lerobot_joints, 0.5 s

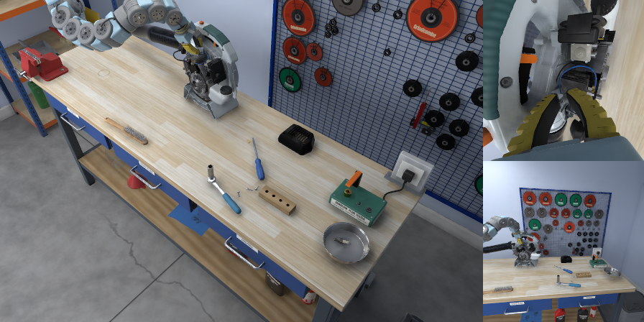R joints -52 8 27 26 73 -32 45, 482 428 274, -3 47 -88, 42 -79 -44, 15. Torso joints 542. Base. Camera 1727 -374 1150, -53 44 -73, 65 76 -1
{"j1.pos": -52.4, "j2.pos": 8.2, "j3.pos": 26.9, "j4.pos": 26.1, "j5.pos": 73.2, "j6.pos": -32.3, "j7.pos": 45.5, "grip.pos": 16, "t1.pos": 542.5, "forward.pos": 0.0, "left.pos": 0.0, "turn_left.pos": 0.0}

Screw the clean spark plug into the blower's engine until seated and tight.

{"j1.pos": -53.4, "j2.pos": 8.2, "j3.pos": 27.8, "j4.pos": 25.8, "j5.pos": 74.6, "j6.pos": -32.0, "j7.pos": -15.8, "grip.pos": 15, "t1.pos": 542.8, "forward.pos": 0.0, "left.pos": 0.0, "turn_left.pos": 0.0}
